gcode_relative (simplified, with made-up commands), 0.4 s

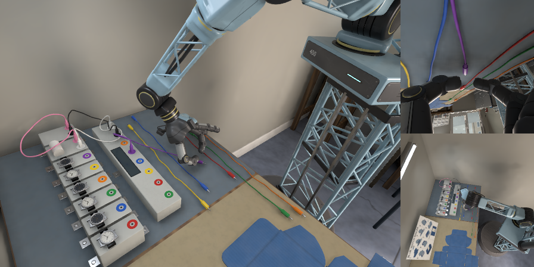R 578 69 34, -55 23 -81, -57 -81 15, 21, tips 0 -23 158, 30 124 157, 0 21 160, -30 124 157. Base. Camera 756 662 612, -22 -76 -61, -97 21 9

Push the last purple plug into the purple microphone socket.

G91 G1 X-0.5 Y0.2 Z-9.7 A-0.1 B-0.5 C0.5 S21.1
